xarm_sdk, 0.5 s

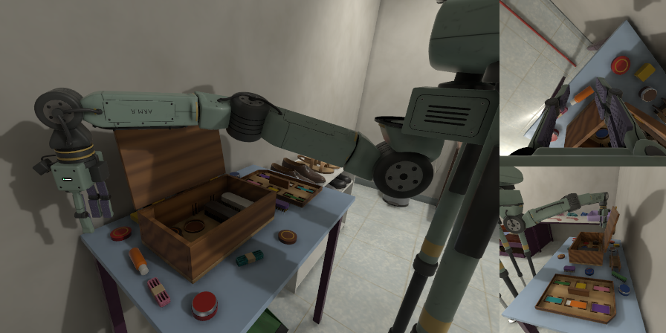R 729 465 144, 4 -4 -100, 66 -75 6, 44. Base. Camera 176 600 456, 58 -73 -36, -77 -63 3
arm.set_servo_cartesian([728.9, 464.7, 144.3, 176.5, -0.2, 41.6])
arm.set_gripper_position(314)
base.move(0.0, 0.0, 0.0)

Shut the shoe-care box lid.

arm.set_servo_cartesian([728.8, 464.5, 143.9, 176.5, -0.2, 41.5])
base.move(-23.9, -27.0, 0.0)
